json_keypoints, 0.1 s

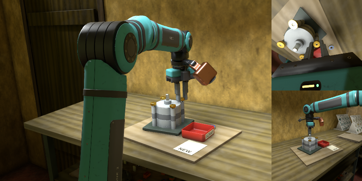R 764 95 128, 0 0 -100, 84 -54 0, 22. Camera -375 -445 509, 80 54 -26, 54 -84 -7
{"arm": {"points": [764.3, 95.7, 247.9, 746.9, 106.7, 127.9, 781.9, 84.1, 128.0]}}

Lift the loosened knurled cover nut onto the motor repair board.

{"arm": {"points": [764.1, 96.0, 248.5, 754.1, 95.0, 128.5, 774.4, 96.8, 128.6]}}
